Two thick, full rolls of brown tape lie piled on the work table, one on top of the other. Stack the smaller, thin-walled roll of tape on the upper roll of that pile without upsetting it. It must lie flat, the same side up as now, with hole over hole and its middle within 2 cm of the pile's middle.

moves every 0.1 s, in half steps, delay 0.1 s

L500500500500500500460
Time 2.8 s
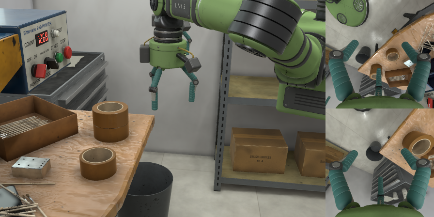C522 R509576553500600500451500413102e573530580 L505578449500600500451500413102e540522388

L499512494500500500460
L496532482500500500460
L492562467500500500465
L487588452
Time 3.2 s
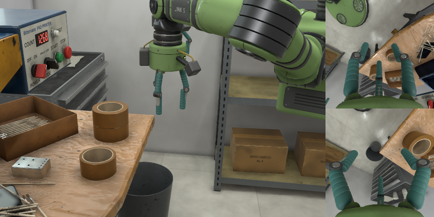C522 R510576554500600500451500413102e573530580 L505581448500600500451500413058e539524388

L479606447e502608463
L470618450e506574474
L457612465e495560489
L445598484e472602504
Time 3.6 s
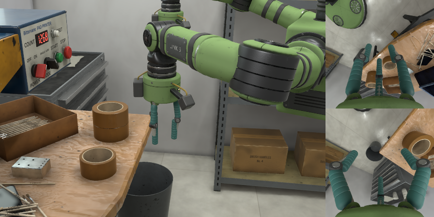C522 R509575553500600500451500413102e573530580 L501598440500600501451501413045e540539382

L435580503e457658520
L426562526e442688551
L419546548e432664578
L414532571e422616598
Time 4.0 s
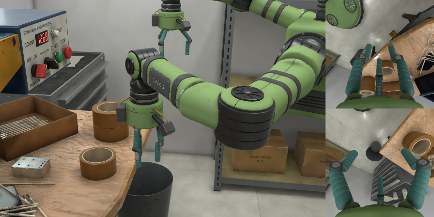C522 R509575553500600500451500413102e573530580 L490611440500600501451501413045e534560384

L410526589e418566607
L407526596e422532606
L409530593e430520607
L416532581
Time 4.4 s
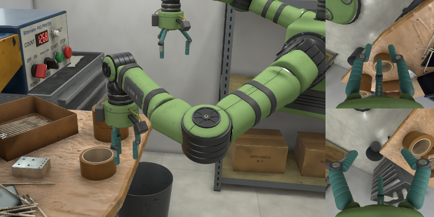C522 R509575554500600500451500413102e573530580 L476616454501600500451500413045e522575400

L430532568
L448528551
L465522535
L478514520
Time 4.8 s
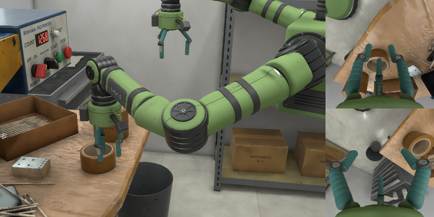C522 R509576554500600500451500413102e573530580 L465621465501600500451500413045e514578415

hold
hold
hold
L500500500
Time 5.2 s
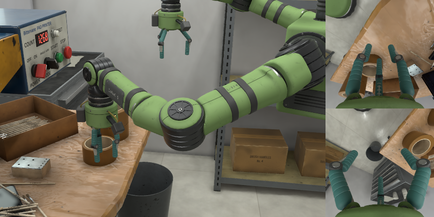C522 R509576553500600500451500413102e573530580 L463622466500600500451500413045e513579419

hold
L499500504
L497500523
L493500549
L490500580
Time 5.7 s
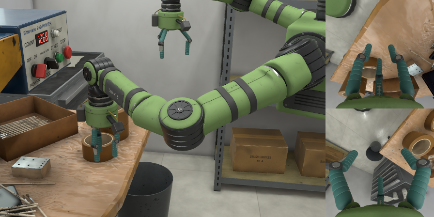C522 R509575553500600500451500413102e573530580 L463622468500600500451500413045e512579419

L488500599
L489500601
L490500589
L493500565
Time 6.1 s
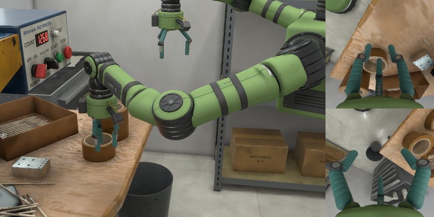C522 R509576554500600500451500413102e573530580 L461622483500600500451500413045e509579432

L494498546
hold
hold
hold
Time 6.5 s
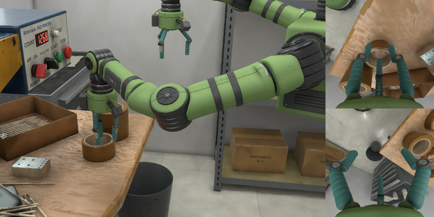C522 R509576553500600500451500413102e573530580 L460622490500600500451500413045e508578441

hold
L500524500
L500546500
L500564500
L498562500
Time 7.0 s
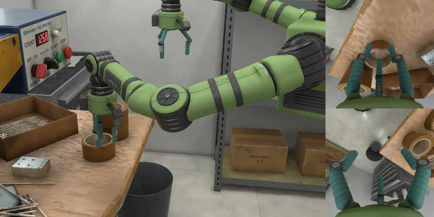C522 R509575553500600500451500413102e573530580 L460625490500600500451500413045e508580441

L498550500
L500536500
hold
hold
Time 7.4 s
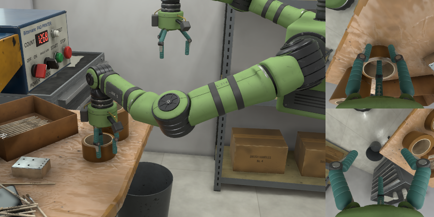C522 R509576553500600500451500413102e573530580 L460634490500600500451500413045e509583442

L500502500
L500500500500500500460
L500500500500500500460
L500500500500500500460
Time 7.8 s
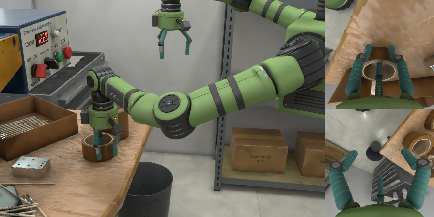C522 R509576553500600500451500413102e573530580 L460635490500600500451500413044e510583441

L500500500500500500471
hold
hold
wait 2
L500480500
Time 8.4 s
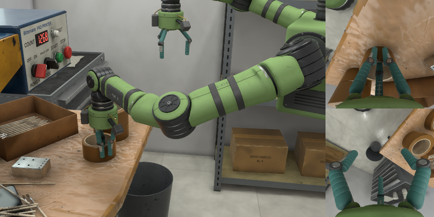C522 R509576553500600500451500413102e573530580 L460635490500600500451500413015e510583442

L500456500
L498420500
L500392502502500500500
L501372506e478436501
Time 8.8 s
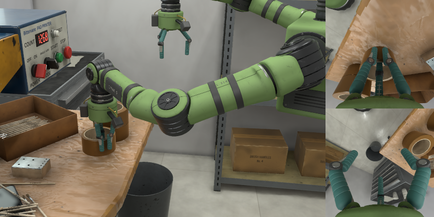C522 R509576553500600500451500413102e573530580 L460627490500600500451500413015e509582441

L504366516e475416506
L505370538e476402522
L508384562e481396541
L513414591e490412570
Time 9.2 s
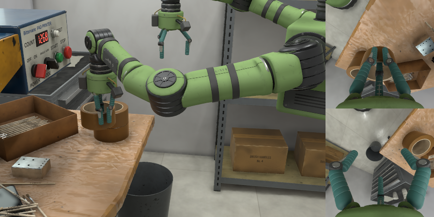C522 R509576553500600500451500413102e573530580 L460606494500600501451501413015e505570442

R500500502 L517446615
L519482625
L518506623
L516526603
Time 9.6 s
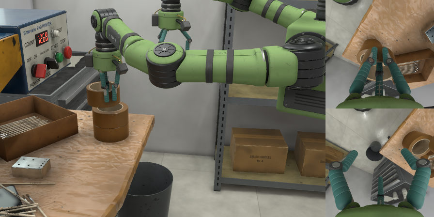C522 R509575553500600500451500413102e573530580 L463598512501600500451501413015e504558456

L512536577
L507536548
L504530526
L501518512
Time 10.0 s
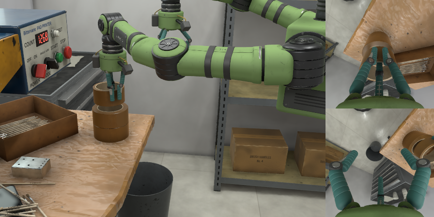C522 R509576554500600500451500413102e573530580 L465603524500600500451500413015e508558470

hold
hold
hold
L500510502
L500520502
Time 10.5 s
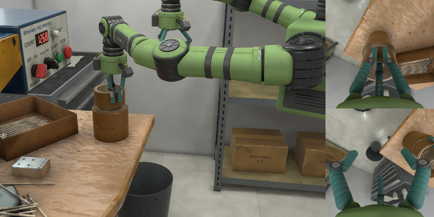C522 R509576554500600500451500413102e573530580 L465605525500600500451500413015e508559471

L500526502
L500522500
L500516500
L500510500498500500531
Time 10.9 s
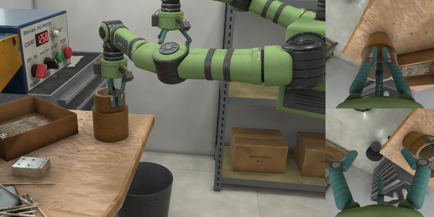C522 R509576554500600500451500413102e573530580 L465608525500600500451501413015e508560471

hold
hold
hold
hold
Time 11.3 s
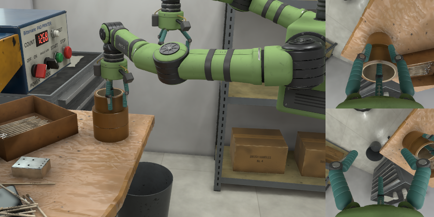C522 R509576554500600500451500413102e573530580 L465609525500600500451500413046e509561472

hold
L500482500
L500466500
L502442500
L506428499
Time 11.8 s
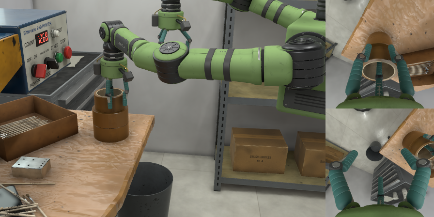C522 R509576554500600500451500413102e573530580 L465607525500600500451500413046e509560472

L510424498
L511432495500500500540
L513450495500500500540
L513466495500500500540
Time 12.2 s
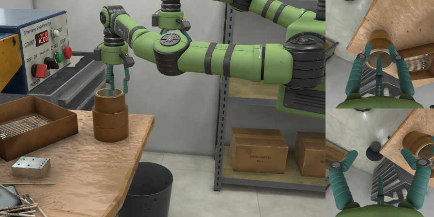C522 R509575554500600500451500413102e573530580 L466596525500600500451500413047e508555472

L509480496500500500540
hold
hold
hold
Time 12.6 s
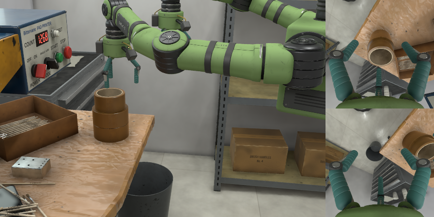C522 R509576554500600500451500413102e573530580 L468591524500600500451500413102e508553470

hold
hold
hold
hold
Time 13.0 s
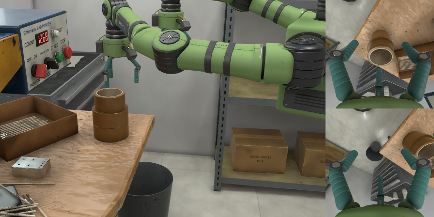C522 R509576554500600500451500413102e573530580 L468591524500600500451500413102e508553470

hold
hold
hold
hold
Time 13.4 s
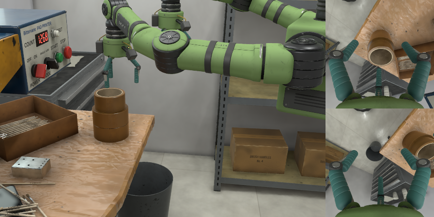C522 R509576554500600500451500413102e573530580 L468591524500600500451500413102e508553470

done
